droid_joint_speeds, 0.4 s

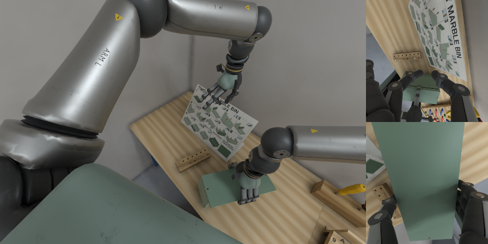R joints 101 25 -119 128 -64 -6 -28, 368 -105 181, 0 0 -100, -79 -61 0, 119, tips 0 -71 145, 23 66 147, 0 66 147, -23 66 147. L joints 118 7 -121 72 -74 35 -75, 615 65 369, -1 0 -100, 67 -74 -1, 16, tips 0 18 145, 23 -102 129, 0 -16 147, -23 -102 129. Torso joints 853. Base. Camera 125 32 775, 57 28 -77, 43 -90 0

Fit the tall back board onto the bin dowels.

[0.07, 0.03, 0.05, 0.04, -0.04, 0.11, 0.02, 0.00, 0.000, -0.021, -0.002, 0.000, 0.023, 0.000, 0.000, 0.020, 0.000, 0.000, 0.020, 0.000, 0.00, 0.00, 0.00, 0.00, 0.00, 0.00, 0.00, 0.87, 0.000, 0.000, 0.000, 0.000, 0.000, 0.000, 0.000, 0.000, 0.000, 0.000, 0.000, 0.000, 0.000, 0.000, 0.000, 0.000]
